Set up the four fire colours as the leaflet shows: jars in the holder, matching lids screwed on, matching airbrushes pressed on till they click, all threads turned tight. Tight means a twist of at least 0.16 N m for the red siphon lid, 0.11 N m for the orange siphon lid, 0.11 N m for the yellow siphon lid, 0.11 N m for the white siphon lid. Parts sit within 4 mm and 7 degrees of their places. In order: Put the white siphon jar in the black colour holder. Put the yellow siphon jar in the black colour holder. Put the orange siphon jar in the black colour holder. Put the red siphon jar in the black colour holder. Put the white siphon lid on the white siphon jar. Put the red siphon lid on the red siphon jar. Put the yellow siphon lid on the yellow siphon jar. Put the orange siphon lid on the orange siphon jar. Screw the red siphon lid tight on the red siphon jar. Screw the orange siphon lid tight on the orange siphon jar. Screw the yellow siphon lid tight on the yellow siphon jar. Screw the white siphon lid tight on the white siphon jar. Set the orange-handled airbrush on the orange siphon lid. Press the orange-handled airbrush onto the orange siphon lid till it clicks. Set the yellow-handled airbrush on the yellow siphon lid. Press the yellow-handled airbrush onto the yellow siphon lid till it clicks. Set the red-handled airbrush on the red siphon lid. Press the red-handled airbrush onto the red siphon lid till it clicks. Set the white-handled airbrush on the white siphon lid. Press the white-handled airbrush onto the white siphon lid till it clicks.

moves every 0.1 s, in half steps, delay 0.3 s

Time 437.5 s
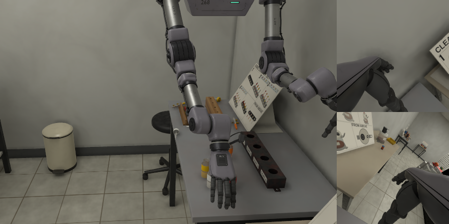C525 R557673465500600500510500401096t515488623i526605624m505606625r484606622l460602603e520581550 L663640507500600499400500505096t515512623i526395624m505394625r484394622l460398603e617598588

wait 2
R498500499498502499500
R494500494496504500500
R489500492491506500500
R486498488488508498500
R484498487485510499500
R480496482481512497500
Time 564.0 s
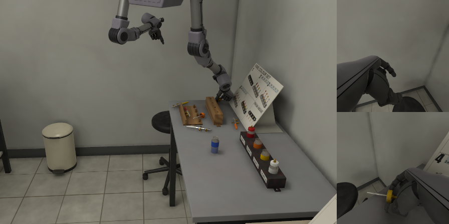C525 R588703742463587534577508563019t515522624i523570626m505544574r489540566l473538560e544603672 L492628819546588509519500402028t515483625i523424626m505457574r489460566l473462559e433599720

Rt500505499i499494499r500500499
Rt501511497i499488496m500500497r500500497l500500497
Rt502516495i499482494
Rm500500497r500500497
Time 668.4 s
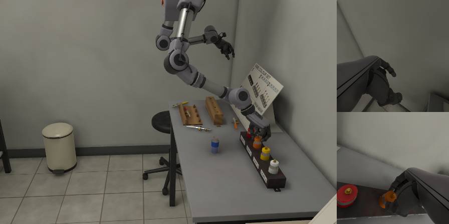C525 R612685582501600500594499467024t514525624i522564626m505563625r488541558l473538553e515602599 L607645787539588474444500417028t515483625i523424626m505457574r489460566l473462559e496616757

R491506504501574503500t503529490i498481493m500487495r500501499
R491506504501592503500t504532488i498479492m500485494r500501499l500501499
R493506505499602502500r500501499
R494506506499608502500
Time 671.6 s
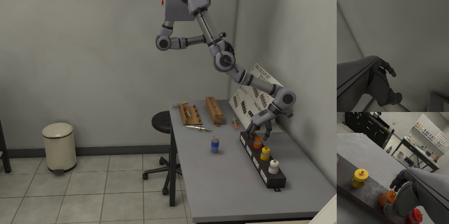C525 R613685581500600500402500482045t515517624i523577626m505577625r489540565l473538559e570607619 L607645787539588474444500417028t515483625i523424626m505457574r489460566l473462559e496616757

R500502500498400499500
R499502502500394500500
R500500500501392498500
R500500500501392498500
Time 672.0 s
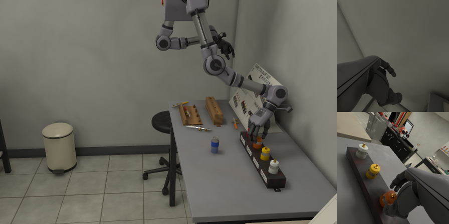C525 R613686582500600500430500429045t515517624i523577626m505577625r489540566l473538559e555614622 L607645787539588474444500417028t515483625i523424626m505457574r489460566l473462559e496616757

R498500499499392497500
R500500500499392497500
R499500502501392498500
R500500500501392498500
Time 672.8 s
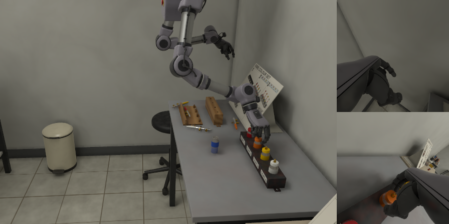C525 R612686582499600499571500430045t515517624i523577626m505577625r489540566l473538559e519609608 L607645787539588474444500417028t515483625i523424626m505457574r489460566l473462559e496616757

R501498498501418498500
R499500497501424498500
R499500497503428499500
R501498498502430501500
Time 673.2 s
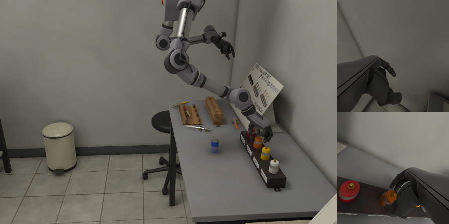C525 R612686582499600499599501488045t515517624i523577626m505577625r489540566l473538559e517600595 L607645787539588474444500417028t515483625i523424626m505457574r489460566l473462559e496616757

R503498499502426501500
R503498499502426501500
R503496499504416502500
R502496501504406502500
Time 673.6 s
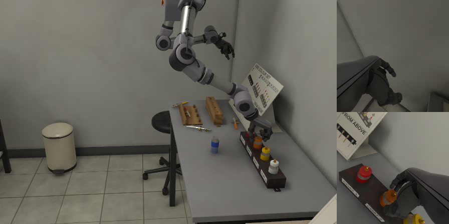C525 R612686582500600498592501540045t515517624i523577626m505577625r489540566l473538559e524593585 L607645787539588474444500417028t515483625i523424626m505457574r489460566l473462559e496616757

R504496502504394500500
R504496502504392502500
R502496501501396503500
R502498501501398503500
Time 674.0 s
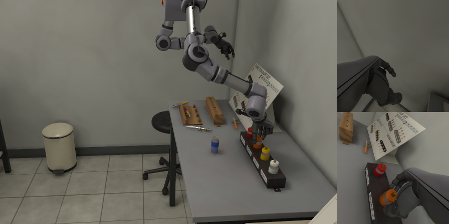C525 R612686582501600499546501589045t515517624i523577626m505577625r489540566l473538559e541595586 L607645787539588474444500417028t515483625i523424626m505457574r489460566l473462559e496616757

R500498500501412503500
R501498503501428503500
R499498502500452504500
R501498503500478504500
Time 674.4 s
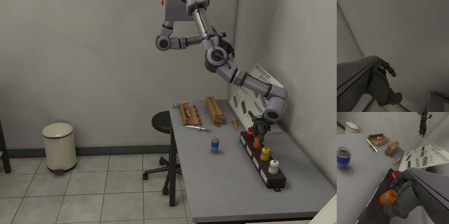C525 R612686582502600500477500597045t515517624i523577626m505577625r489540566l473538559e563598597 L607645787539588474445500417028t515483625i523424626m505457574r489460566l473462559e496616757

R500498500499494502500
Ri500499500
R500500500t500504500i500495500m500496500
Rt500505500i499494500m500495500
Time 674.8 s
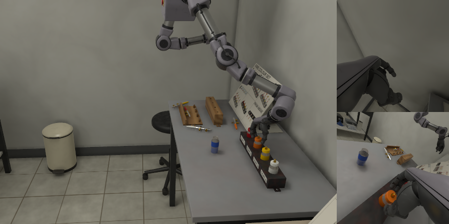C525 R612686582500600500456500590045t515517624i523577626m505577625r489540566l473538559e571598601 L607645787539588474444500417028t515483625i523424626m505457574r489460566l473462559e496616757

Rt500505500i499494500m500495500
Rt500504500i499494500m500495500
Rt500504500i499494500m500495500
Rt500504500i499494500m500495500
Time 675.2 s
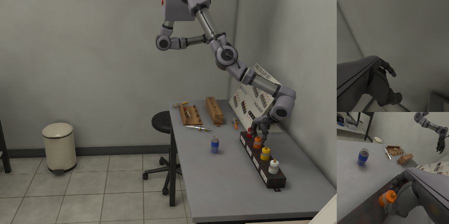C525 R612686582500600500456500590035t515521624i523571626m505572625r489540566l473538559e571598601 L607645787539588474444500417028t515483625i523424626m505457574r489460566l473462559e496616757

Rt500504500i499493500m500495500
Rt500499500i500499499m500495500
Rt500501500i500497499m500499500
Rt501515496i499491497m500495497r500500499l500500499
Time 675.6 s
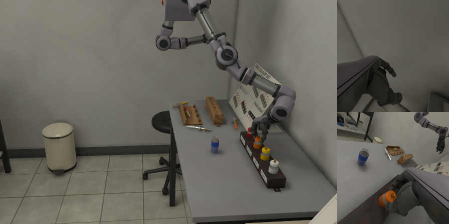C525 R612686582500600500456500590027t515524625i522566626m505567626r489540566l473538559e571598601 L607645787539588474444500417028t515483625i523424626m505457574r489460566l473462559e496616757

Rt503528492i499485496m500490495r500500497l500500497
hold
Rr500500497
Rt503524492r500500497l500500498
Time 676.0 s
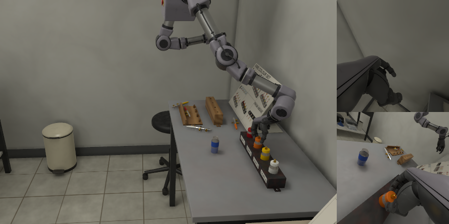C525 R612686582500600500456500590025t515525624i522564626m505565625r489540565l473538558e571598601 L607645787539588474444500417028t515483625i523424626m505457574r489460566l473462559e496616757

Rl500500498
Rr500500497l500500498
Rt503523493i499485495r500501497l500501498
hold
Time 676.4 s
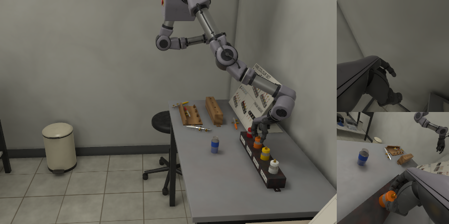C525 R612686582500600500456500590024t515526624i522565626m505565625r489540561l473538555e571598601 L607645787539588474444500417028t515483625i523424626m505457574r489460566l473462559e496616757

R504502493m500490496r500501497l500501498
R507506488
R507504488500514500500
R503504490498538499500t503525492i498481494m500487495r500501499l500501499
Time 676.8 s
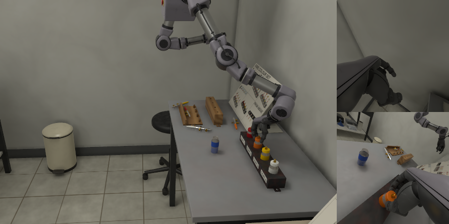C525 R612686581500600500456500590024t515526624i522564626m505565625r488541558l473539553e572597602 L607645787539588474444500417028t515483625i523424626m505457574r489460566l473462559e496616757

R500504491496562498500t503527490i498478493m500484494l500501499
R498504492496582498500t503530488
R498504492498594499500
R498504492498602499500m500483493
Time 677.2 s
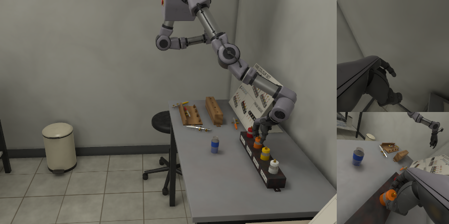C525 R613686581500600501479499598023t515528624i522567626m505566625r488542556l472540551e568597598 L607645787539588474444500417028t515483625i523424626m505457574r489460566l473462559e496616757

R495504493498604499500
R495504493498606499500
R493504492498600499500
R492504493498586499500
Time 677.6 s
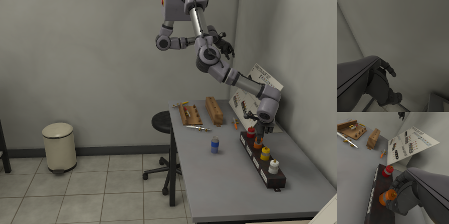C525 R613686581499600500547500588023t515529624i522567626m505566625r488543556l472540551e543595586 L607645787539588474444500417028t515483625i523424626m505457574r489460566l473462559e496616757

R492504493498580499500
R491504495498574499500
R491504495498572499500
R493504496498570499500
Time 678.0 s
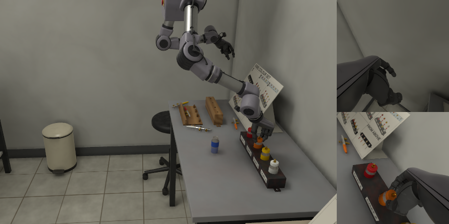C525 R612686580499600501591501542023t515529624i522567626m505566625r488543556l472540551e526592584 L607645787539588474444500417028t515483625i523424626m505457574r489460566l473462559e496616757

R492504498498572499500
R494504499497574501500
R494504499497578501500
R494504499497588501500
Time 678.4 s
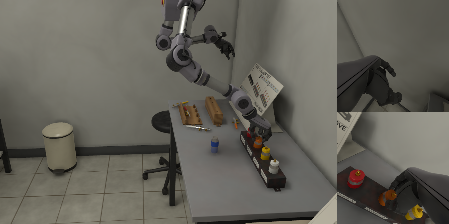C525 R612686581500600501600500492023t516528624i522566626m505566625r488543556l472540551e517598593 L607645787539588474444500417028t515483625i523424626m505457574r489460566l473462559e496616757

R494504499497600501500
R495504502497606501500
R495504502499608502500t504532487i498480493m500485494
R495504502499604502500
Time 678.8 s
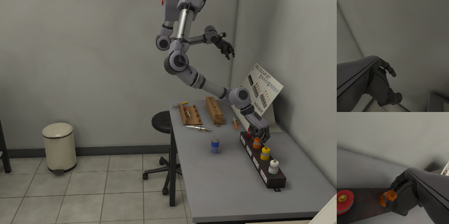C525 R611686581500600501577500436023t515527624i522566626m505565625r488543556l472540551e517607604 L607645787539588474444500417028t515483625i523424626m505457574r489460566l473462559e496616757

R494502503499596502500
R494502503498580504500
R494504503499566502500
R490506506499552497500
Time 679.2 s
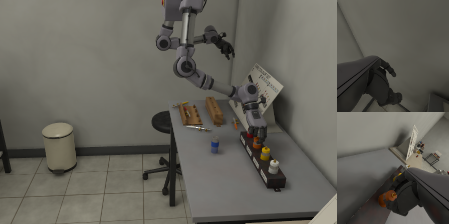C525 R611686581501600501514501401023t514528624i522566626m505566625r488543556l472540551e529614616 L607645787539588474444500417028t515483625i523424626m505457574r489460566l473462559e496616757

R487506507498542495500
R486506509497538494500
R487506511497538494500
R489506512496538498500
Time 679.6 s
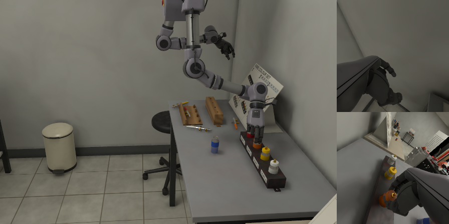C525 R612686582504600499475500403023t514528624i522566626m505566625r488543556l472540551e537616621 L607645787539588474444500417028t515483625i523424626m505457574r489460566l473462559e496616757

R494506511497538501500
R498506512498536504500
R500506513500536504500t506532487m500484493
R501506512501538503500
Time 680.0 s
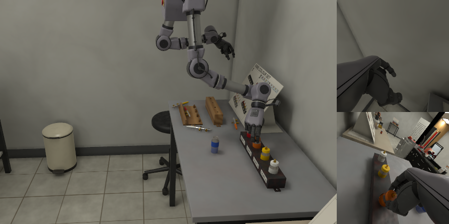C525 R611686583507600494450499413023t514528624i522566626m505566625r488543556l472540551e543616624 L607645786539588474444500417028t515483625i523424626m505457574r489460566l473462559e496616757

R501506512502538501500
R501506512503536499500
R502506513503536499500t508530488
R504506514502538501500
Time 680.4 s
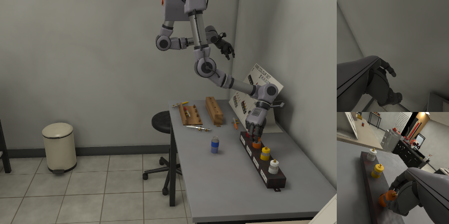C525 R611686583503600492429497429023t513528624i522566626m505566625r488543556l472540551e552615625 L607645786539588474444500417028t515483625i523424626m505457574r489460566l473462559e496616757

R504506514504538502500
R503506515504538500500
R504506514503538499500
R506504510503538499500i498477492
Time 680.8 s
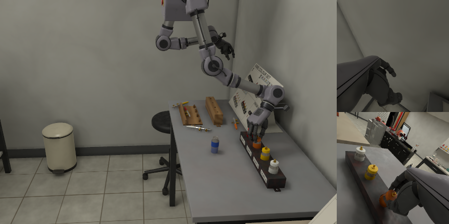C525 R612686583501600491414496449023t516529623i522567626m505566625r488543556l472540551e560613625 L607646786539588474444500417028t515483625i523424626m505457574r489460566l473462559e496616757

R506504510503536499500
R506506510503536499500
R506504510503534499500
R506502506506524497500
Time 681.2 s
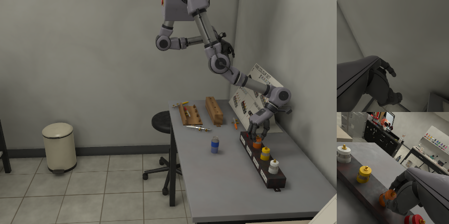C525 R612686583499600491404496474023t517528624i522567626m505565625r488543556l472540551e568610623 L607646786539588474444500417028t515483625i523424626m505457574r489460566l473462559e496616757

R502502501511510497500
R498500495512502495500t502530488
R499500490512500495500t501524492i499483495m500488495
Rt500508498i500494499m500496499
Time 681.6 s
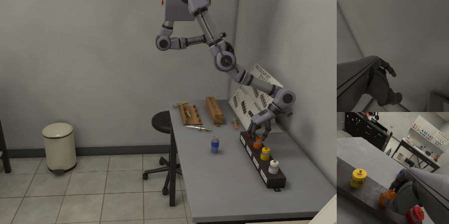C525 R613686583498600495401498490023t518528624i522567626m505565625r488543556l472540551e572607621 L607645786539588474444500417028t515483625i523424626m505457574r489460566l473462559e496616757

R502498496t501500500i500501500m500501500
Rt501500500
Ri500501500m500501500
Rt500500499i500501500m500501500
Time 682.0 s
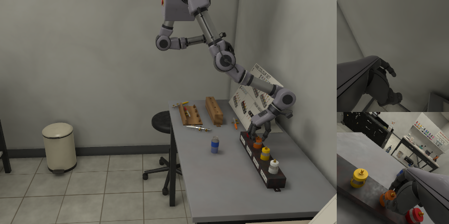C525 R612686582500600500401500490025t518526624i522567627m505566625r488543556l472540551e571606618 L607645787539588474444500417028t515483625i523424626m505457574r489460566l473462559e496616757

Rt500498500i500503500m500503500
Rt499494500i501508499m500507500r500499503l500499502
Rt498491500i501509499m500510500r500498506l500499504
Rt498493500i501506499m500507500r500497507l500499504
